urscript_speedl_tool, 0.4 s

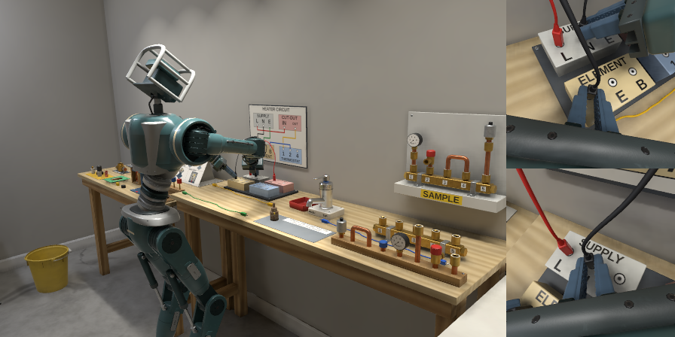R -8 519 2209, 12 67 73, 99 0 -15, 12. L -124 519 2184, 71 71 2, 2 1 -100, 12. Base. Camera 594, -1 22 98, 100 4 0

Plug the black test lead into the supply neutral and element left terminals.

speedl(in_tool([0.042, 0.002, -0.018, 0.01, 0.11, 0.01]), a=5) # right
rq_move(255) # right
speedl(in_tool([0.037, -0.007, -0.019, 0.00, 0.10, 0.01]), a=5) # left
rq_move(255) # left
set_base([-0.001, 0.000, 0.000])
